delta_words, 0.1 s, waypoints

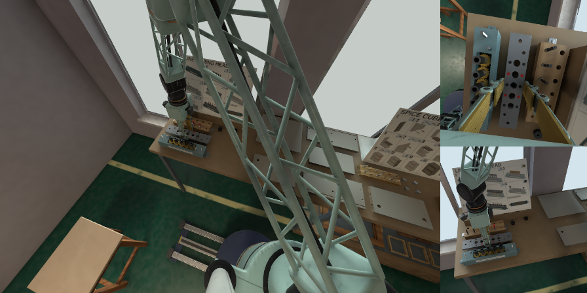R -194 734 581, 0 100 0, 31 0 95, 55. Base. Camera 781, 0 84 55, 100 0 0

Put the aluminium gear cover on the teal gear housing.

R left 1 up 45 near 3 tipaway 0 close 10 B500499500
